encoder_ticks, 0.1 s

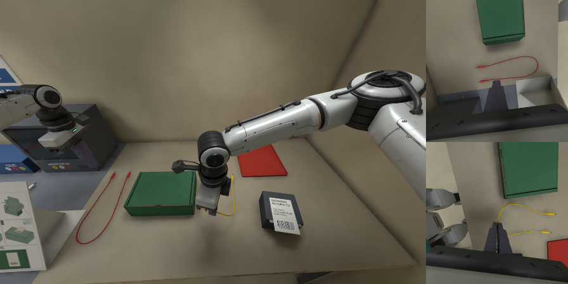R joints 102 22 -110 112 95 -71 23, 371 -56 119, 0 0 -100, 90 -43 0, 3. L joints 92 39 -91 53 91 -91 -84, 599 365 173, 0 0 -100, -99 15 0, 0. Torso joints 392. Base. Camera 154 -16 573, 77 -14 -62, -18 -98 0
3212,2297,793,3326,3130,1235,2313,3,3096,2492,1014,2657,3083,1010,1094,0,392,0,0,2048

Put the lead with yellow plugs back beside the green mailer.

3175,2274,767,3339,3077,1267,2362,4,3096,2492,1014,2657,3083,1010,1093,0,392,0,0,2048
